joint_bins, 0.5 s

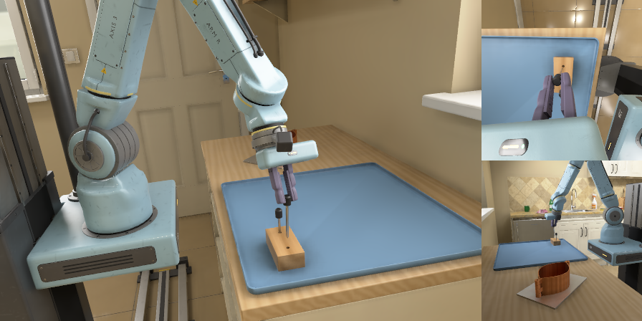R joints 21 18 -4 134 -61 27 -83, 387 -221 139, 6 -40 -91, -98 -20 2, 12. Torso joints 499. Base. Camera 239 -766 406, 14 94 -33, 98 -17 -9

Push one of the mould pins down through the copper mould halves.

116 96 163 119 162 169 69 0 128 128 128 128
